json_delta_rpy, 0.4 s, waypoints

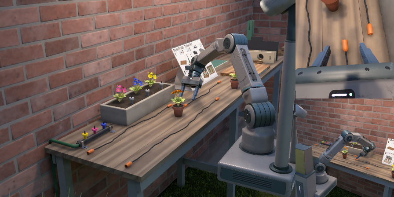R 518 -209 51, 1 65 -76, 100 -2 0, 70. Base. Camera -313 1516 681, 51 -80 -31, -85 -52 -4

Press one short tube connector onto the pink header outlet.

{"arm": {"position": {"x": 0.2, "y": 16.6, "z": -34.6}, "rotation": {"roll": -0.4, "pitch": -0.3, "yaw": 1.0}, "grip": 0.27}}
